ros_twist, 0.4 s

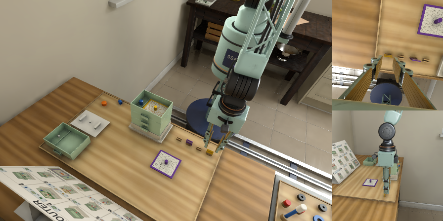R 771 91 70, 0 0 -100, 1 -100 0, 37. Base. Camera 1316 78 784, -63 -26 -73, -47 88 9

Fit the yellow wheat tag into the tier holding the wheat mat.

twist: {linear: {x: 0.001, y: 0.000, z: -0.041}, angular: {x: 0.00, y: 0.00, z: 0.01}}
gripper: {position: 0.037}
cmd_vel: {linear: {x: 0.000, y: 0.000}, angular: {z: 0.000}}
